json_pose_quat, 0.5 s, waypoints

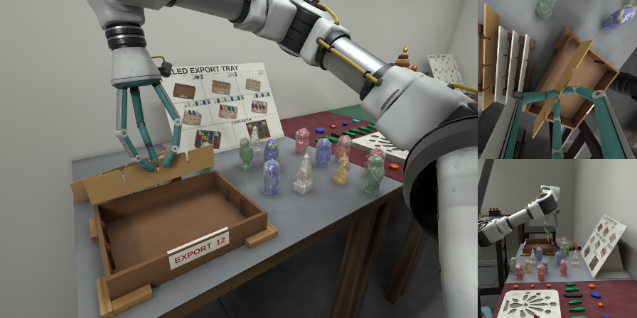R 575 -26 118, -17 3 -99, -92 34 17, 10, tips 0 -4 197, 14 7 199, -14 7 199. Base. Camera 197 229 320, 53 -74 -41, -81 -58 -1
{"arm": {"position": [0.575, -0.026, 0.118], "rotation": [0.061, 0.569, -0.818, -0.060], "gripper": 0.010, "thumb": [0.000, -0.004, 0.197], "index": [0.014, 0.007, 0.199], "middle": [-0.014, 0.007, 0.199]}, "base": [0.000, 0.000, 0.000]}

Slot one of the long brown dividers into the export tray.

{"arm": {"position": [0.537, -0.021, 0.105], "rotation": [0.067, 0.558, -0.824, -0.066], "gripper": 0.007, "thumb": [0.000, 0.002, 0.195], "index": [0.014, 0.001, 0.198], "middle": [-0.013, 0.001, 0.198]}}
